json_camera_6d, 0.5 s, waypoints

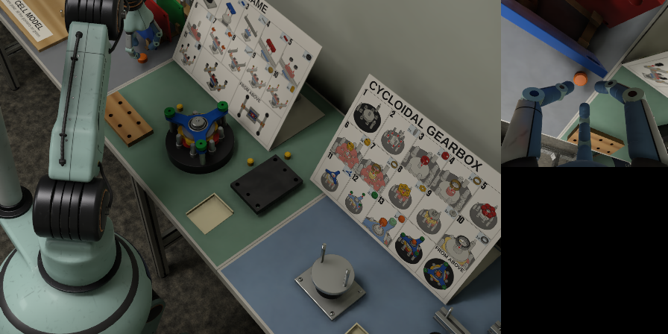R -296 -325 1735, 2 58 82, 66 61 -45, 37, tips 0 -27 146, 23 13 146, -23 14 147. Base. Camera 1265, 0 -59 -81
{"arm": {"position": [-0.296, -0.325, 1.735], "rotation": [0.755, -0.542, 0.368, 0.655, 0.609, -0.447], "gripper": 0.037, "thumb": [0.000, -0.027, 0.146], "index": [0.023, 0.013, 0.146], "middle": [-0.023, 0.014, 0.147]}, "base": [0.000, 0.000, 0.000]}

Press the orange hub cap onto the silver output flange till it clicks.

{"arm": {"position": [-0.299, -0.327, 1.749], "rotation": [0.752, -0.550, 0.365, 0.659, 0.611, -0.438], "gripper": 0.037, "thumb": [0.000, -0.027, 0.146], "index": [0.023, 0.013, 0.146], "middle": [-0.023, 0.014, 0.147]}, "base": [0.000, 0.000, 0.000]}
